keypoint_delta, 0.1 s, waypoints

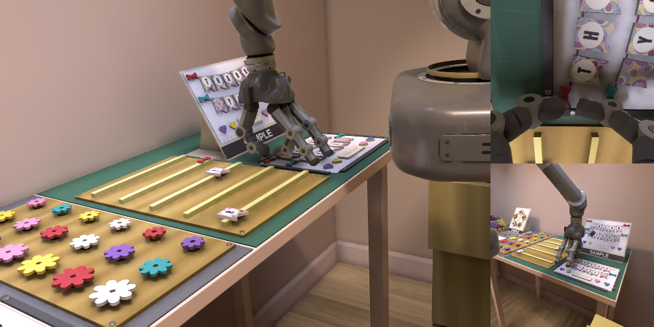R 28 307 1035, 4 100 -3, 81 -5 -58, 11, tips 0 -20 158, 30 113 166, 0 15 160, -30 115 165. Camera 321, -3 30 95, 100 9 0

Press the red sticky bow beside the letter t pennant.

R506504495508501496500500501t500501500i500511492m500500500r500509492
